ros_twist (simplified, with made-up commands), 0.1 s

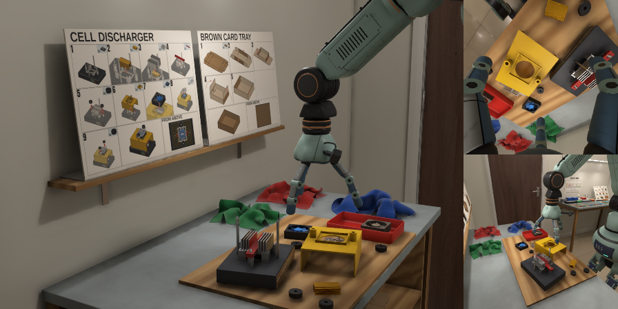R 444 -50 155, -1 0 -100, 95 32 -1, 142, tips 0 -89 143, 76 44 143, -76 44 143. Base. Camera -24 1043 495, 52 -83 -20, -85 -53 -1

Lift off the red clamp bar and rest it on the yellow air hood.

twist: {linear: {x: 0.109, y: 0.185, z: -0.073}, angular: {x: 0.02, y: 0.02, z: -0.22}}
gripper: {position: 0.142}
thumb: {thumb_x: 0.000, thumb_y: 0.019, thumb_z: -0.001}
index: {index_x: 0.000, index_y: 0.000, index_z: 0.000}
middle: {middle_x: 0.000, middle_y: 0.000, middle_z: 0.000}
cmd_vel: {linear: {x: 0.000, y: 0.000}, angular: {z: 0.00}}
